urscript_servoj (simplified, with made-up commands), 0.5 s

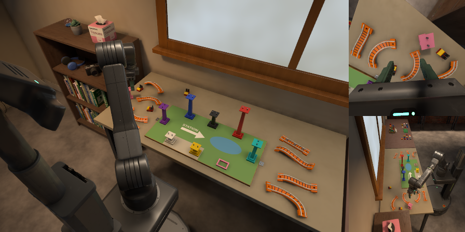R joints -45 51 55 3 74 -84, 548 415 949, -4 3 -100, 78 62 -1, 62. Torso joints 437. Base. Camera -216 -359 1706, 61 39 -70, 52 -86 -2
servoj([-0.7895, 0.8988, 0.9537, 0.0514, 1.2888, -1.4701])
rq_move(111)
set_torso([0.437])
set_base([0.000, 0.000, 0.0000])

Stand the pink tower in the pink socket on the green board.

servoj([-0.8480, 1.0920, 0.6686, 0.0039, 1.3844, -1.5593])
